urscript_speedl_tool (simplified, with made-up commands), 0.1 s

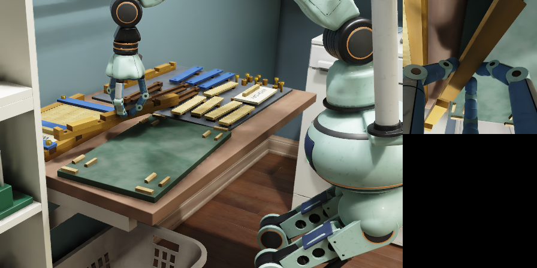R -172 464 1276, -1 100 -1, 74 0 -68, 22, tips 0 -25 147, 13 9 144, -13 10 144. Base. Camera 550, 2 38 93, 100 -4 0

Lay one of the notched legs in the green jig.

speedl(in_tool([-0.090, 0.048, 0.062, -0.04, -0.02, -0.84]), a=5)
rq_move(242)
set_thumb([0.000, 0.000, 0.000])
set_index([0.000, 0.000, 0.000])
set_middle([0.000, 0.000, 0.000])
set_base([0.000, 0.000, 0.00])
